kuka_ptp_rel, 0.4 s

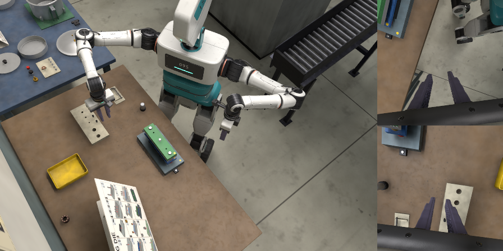R joints 104 57 -98 102 -81 92 -15, 458 -288 121, 0 1 -100, 87 -50 0, 27. L joints 124 72 -102 127 -70 100 -36, 331 300 182, 0 0 -100, -100 1 0, 40. Torso joints 355. Base. Camera 1100 339 1453, -50 -14 -86, -39 92 7

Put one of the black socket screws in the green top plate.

R: PTP_REL {A1 -3.11, A2 6.61, A3 -3.64, A4 -2.11, A5 -3.73, A6 -4.64, A7 -8.93}
R: GRIP(26.3)
